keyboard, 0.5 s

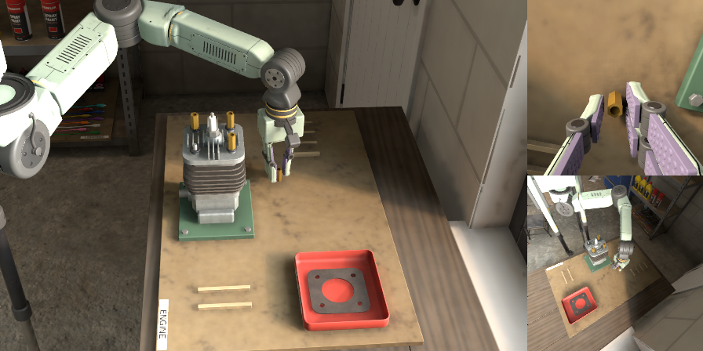R 49 962 1176, -1 100 0, -95 -1 -31, 21. Base. Camera 1005, 1 64 77, 100 -2 0

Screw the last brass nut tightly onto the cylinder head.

> x21
